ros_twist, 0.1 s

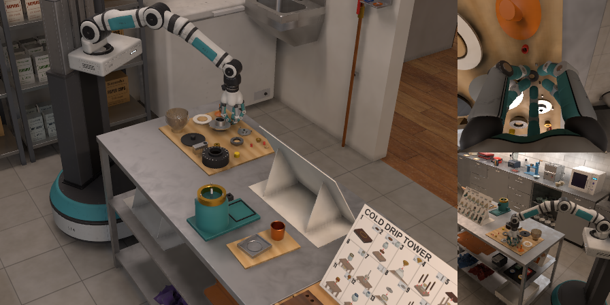R 760 45 808, 0 -1 -100, 100 -8 0, 32, tips 0 -24 147, 23 -8 146, 14 19 146, -14 20 147, -13 -5 142. Base. Camera 1826 -2061 2146, -38 75 -54, 89 46 1

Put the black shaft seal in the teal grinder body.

twist: {linear: {x: 0.003, y: -0.001, z: -0.003}, angular: {x: 0.00, y: 0.00, z: 0.00}}
gripper: {position: 0.032}
thumb: {thumb_x: 0.000, thumb_y: 0.000, thumb_z: 0.000}
index: {index_x: 0.000, index_y: 0.000, index_z: 0.000}
middle: {middle_x: 0.000, middle_y: 0.000, middle_z: 0.000}
ring: {ring_x: 0.000, ring_y: 0.000, ring_z: 0.000}
little: {little_x: -0.020, little_y: -0.010, little_z: 0.004}
cmd_vel: {linear: {x: 0.000, y: 0.000}, angular: {z: 0.00}}
